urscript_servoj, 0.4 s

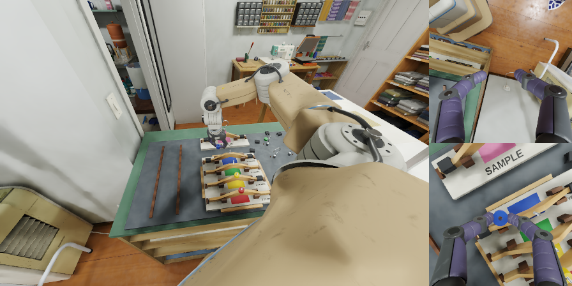R joints 95 51 -117 89 -72 -14 -71, 417 -482 125, 11 -29 -95, -94 -34 -1, 16, tips 0 -17 146, 0 16 146. L joints 110 34 -109 109 -77 13 51, 374 249 228, -1 0 -100, 39 92 0, 41, tips 0 29 146, 0 -29 146. Torso joints 636. Base. Head -48 43. Camera 72 -63 651, 49 -55 -68, -75 -67 0
servoj([1.6664, 0.8933, -2.0404, 1.5560, -1.2621, -0.2426, -1.2407]) # right
rq_move(222) # right
set_thumb([0.000, -0.017, 0.146]) # right
set_index([0.000, 0.016, 0.146]) # right
servoj([1.9277, 0.5870, -1.9097, 1.9003, -1.3488, 0.2343, 0.8832]) # left
rq_move(172) # left
set_thumb([0.000, 0.029, 0.146]) # left
set_index([0.000, -0.029, 0.146]) # left
set_torso([0.636])
set_base([0.000, 0.000, 0.0000])
set_head([-0.8420, 0.7488])

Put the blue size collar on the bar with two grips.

servoj([1.8653, 1.0919, -2.1333, 1.8736, -1.3680, -0.2496, -1.1445]) # right
rq_move(252) # right
set_thumb([0.000, -0.001, 0.139]) # right
set_index([0.000, -0.007, 0.135]) # right
servoj([1.9319, 0.5854, -1.9087, 1.8968, -1.3517, 0.2391, 0.8810]) # left
set_torso([0.634])
set_base([0.000, 0.000, -0.0002])
